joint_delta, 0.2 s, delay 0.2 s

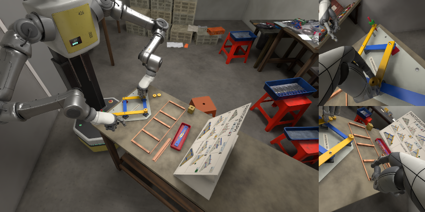R joints 25 58 -35 121 57 -60 9, 572 -251 107, 0 0 -100, 71 70 0, 0, tips 27 86 101, 31 118 131, 6 44 70, -11 41 63. L joints 49 50 -68 117 75 -50 -20, 515 75 61, 0 0 -100, -1 100 0, 9, tips 16 -33 134, 16 -68 135, 7 -48 68, -11 -47 61. Torso joints 723. Base. Camera 1032 -496 822, -37 55 -75, 81 58 3

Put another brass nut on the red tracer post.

R500500500499501500499501t500500500i500500500m501500499r500500501 L503498500495510498490502t500502500i500498500m500500500r500500500 B500500500
